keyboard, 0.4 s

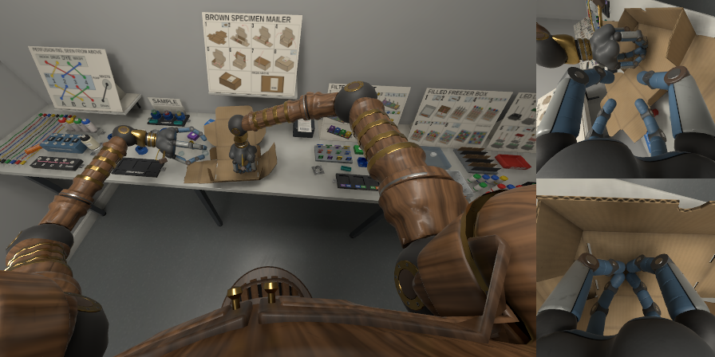R -116 748 574, 0 100 0, -77 0 64, 10, tips 0 -15 173, 16 0 173, -1 15 173, -15 0 173. L -304 601 583, 89 41 18, -14 63 -77, 62, tips 0 41 179, 41 0 179, 0 -41 179, -41 0 179. Base. Head -8 56. Camera 763, 0 83 56, 100 0 0

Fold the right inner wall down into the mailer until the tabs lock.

R> z19 L> d13 r18 w17 i1 e4 l15 z15 thumb 0 5 0 index 5 0 0 middle 0 -5 0 ring -5 0 0
